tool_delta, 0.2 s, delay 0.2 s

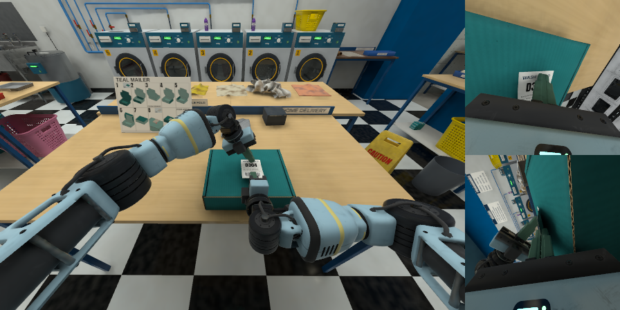R 71 409 346, 0 24 97, -1 97 -24, 0. L 73 411 434, 52 85 -1, 85 -52 -1, 0. Base. Head 0 42. Camera 513, 0 67 74, 100 0 0

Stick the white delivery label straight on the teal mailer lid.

R500500500500500500501 L500498502
